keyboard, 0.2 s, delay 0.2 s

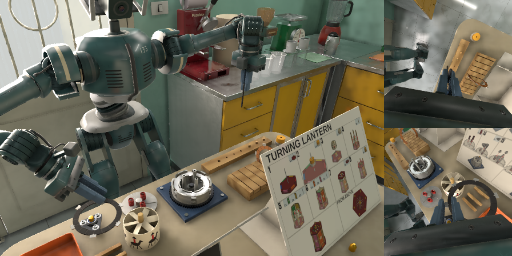R -222 502 524, 68 73 7, 11 0 -99, 17. L 194 395 960, 0 100 1, 69 0 -72, 5. Base. Camera 1456, 0 51 86, 100 -1 0

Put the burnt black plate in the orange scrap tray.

R> a26 f18 s25 e6 x17 L> x5
